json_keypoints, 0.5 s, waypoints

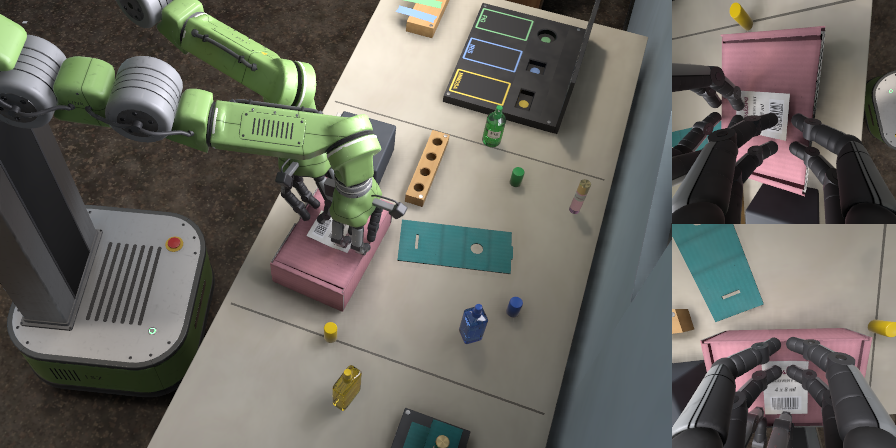R 647 -201 882, 8 -3 -100, -34 -94 0, 5, tips 18 -11 146, 18 11 147, -18 10 147, -18 -11 147. L 570 -153 887, 20 -28 -94, -92 28 -28, 14, tips 19 16 146, 18 -15 147, -18 -15 147, -18 14 147. Base. Camera 688 -974 2094, -6 55 -83, 99 11 0
{"right": {"points": [637.5, -197.7, 1001.1, 651.6, -189.0, 881.6, 643.0, -212.7, 881.5], "thumb": [18.2, -10.5, 146.4], "index": [18.4, 10.7, 146.7], "middle": [-18.4, 10.5, 146.5], "ring": [-18.4, -10.5, 146.6]}, "left": {"points": [545.1, -119.2, 999.9, 553.7, -148.7, 882.6, 585.3, -158.1, 892.3], "thumb": [18.5, 15.5, 146.4], "index": [18.4, -14.9, 146.6], "middle": [-18.4, -14.5, 146.7], "ring": [-18.4, 14.4, 146.6]}, "base": [0.0, 0.0, 0.000]}

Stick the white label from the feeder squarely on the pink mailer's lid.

{"right": {"points": [635.7, -197.8, 994.9, 650.0, -189.2, 875.4, 641.2, -213.2, 875.3], "thumb": [18.3, -10.7, 146.4], "index": [18.4, 11.0, 146.4], "middle": [-18.4, 14.4, 148.5], "ring": [-18.4, -15.5, 148.6]}, "left": {"points": [531.6, -97.1, 1005.7, 549.1, -129.4, 890.1, 580.3, -138.1, 902.5], "thumb": [18.5, 15.4, 146.8], "index": [18.4, -15.2, 146.7], "middle": [-18.4, -14.8, 146.8], "ring": [-18.4, 14.8, 146.7]}, "base": [0.2, 0.1, 0.000]}
